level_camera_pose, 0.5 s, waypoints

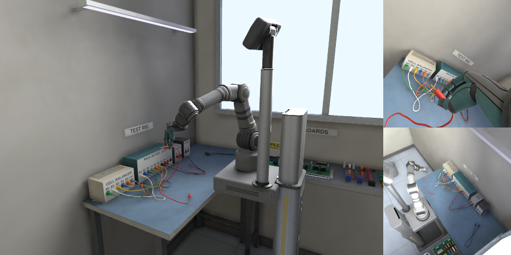R -110 323 1065, -16 99 2, -51 -10 85, 6, tips 13 30 104, 18 51 105, 3 47 105. Base. Camera 625, 0 22 98, 100 2 0
R473581516484599502449490585006t500500500i500500500m500500500 B500500500

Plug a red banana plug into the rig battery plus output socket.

R474591549484598513476483596000t501516494i500491497m501494497
